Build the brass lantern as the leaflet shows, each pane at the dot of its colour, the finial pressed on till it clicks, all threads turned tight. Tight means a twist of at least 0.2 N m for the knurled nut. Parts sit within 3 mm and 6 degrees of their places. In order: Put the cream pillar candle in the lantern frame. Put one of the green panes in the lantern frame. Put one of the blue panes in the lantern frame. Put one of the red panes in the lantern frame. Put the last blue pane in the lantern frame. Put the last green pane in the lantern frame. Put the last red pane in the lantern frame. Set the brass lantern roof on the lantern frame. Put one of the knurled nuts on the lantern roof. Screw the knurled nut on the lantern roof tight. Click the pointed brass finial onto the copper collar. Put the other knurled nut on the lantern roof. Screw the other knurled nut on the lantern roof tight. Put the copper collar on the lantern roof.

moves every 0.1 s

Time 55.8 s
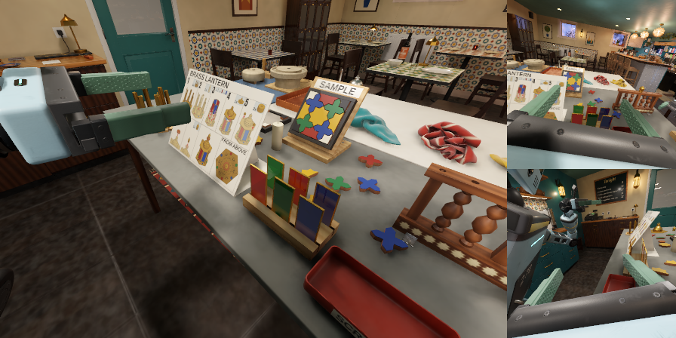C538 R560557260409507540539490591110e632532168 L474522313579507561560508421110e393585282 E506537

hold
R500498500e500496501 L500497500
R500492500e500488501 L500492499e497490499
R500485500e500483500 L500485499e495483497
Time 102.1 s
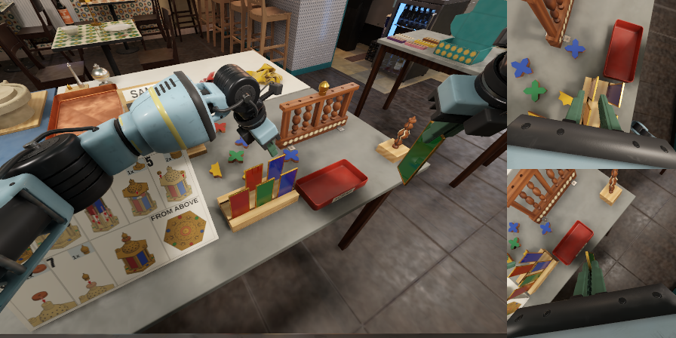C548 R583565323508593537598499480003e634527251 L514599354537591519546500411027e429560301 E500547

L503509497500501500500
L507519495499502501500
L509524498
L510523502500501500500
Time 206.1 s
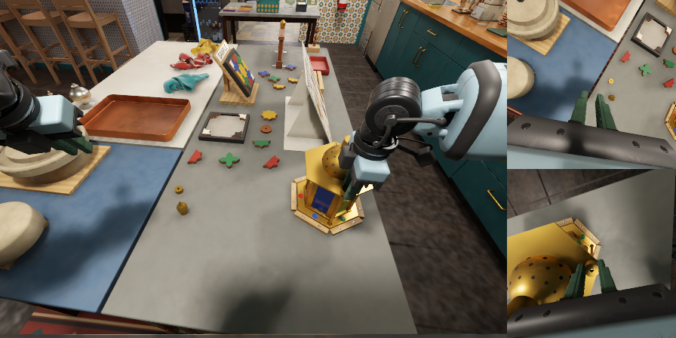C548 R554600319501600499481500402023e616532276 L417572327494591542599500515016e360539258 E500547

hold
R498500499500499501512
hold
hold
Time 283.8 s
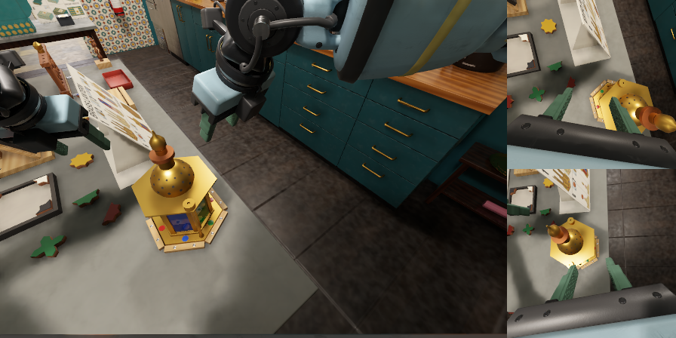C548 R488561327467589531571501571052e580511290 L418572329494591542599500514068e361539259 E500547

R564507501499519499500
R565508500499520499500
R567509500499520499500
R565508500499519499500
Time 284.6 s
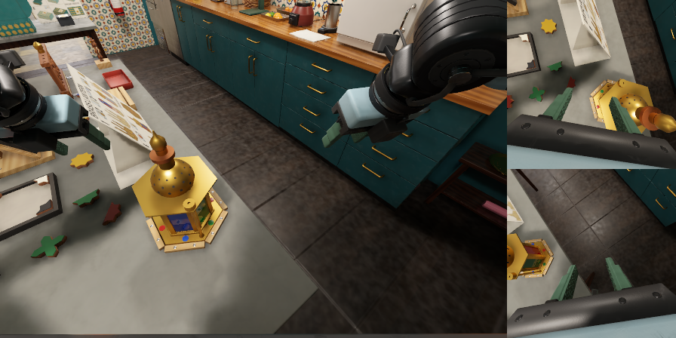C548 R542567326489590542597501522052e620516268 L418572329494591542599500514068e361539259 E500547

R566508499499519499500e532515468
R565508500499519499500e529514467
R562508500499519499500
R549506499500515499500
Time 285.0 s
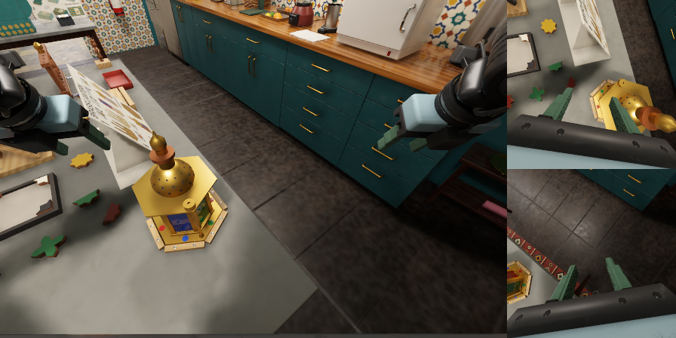C548 R574571324504591542599501489052e632523253 L418573329494591542599500514068e361539259 E500547

R536504499500510500500
R518502500500505500500
R505500500500502499500
R500500500
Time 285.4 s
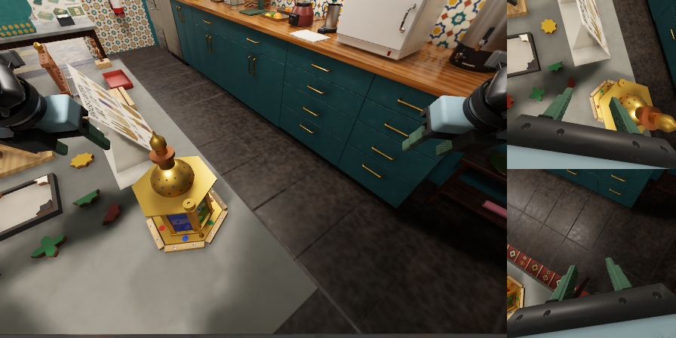C548 R584572324508591542598500480052e635527248 L418572329494591542599500514068e361539259 E500547

hold
hold
hold
hold
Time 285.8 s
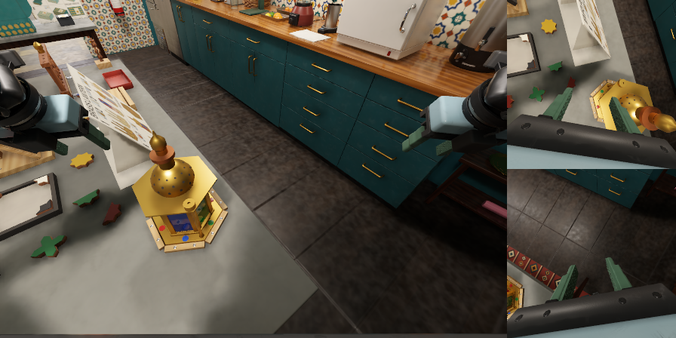C548 R584572324509591542598500480052e635527248 L418572329494591542599500514068e361539259 E500547

hold
hold
hold
hold
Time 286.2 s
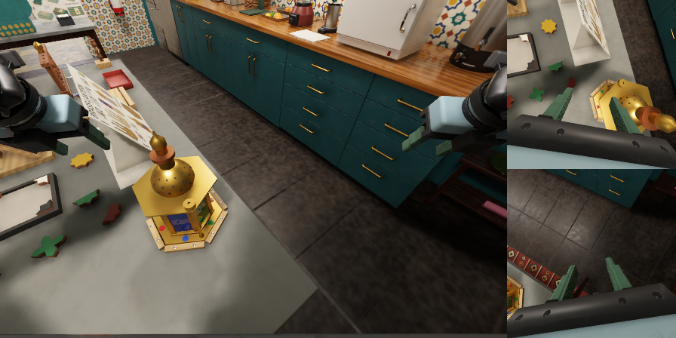C548 R584572324509591542598500480052e635527248 L418572329494591542599500514068e361539259 E500547

done
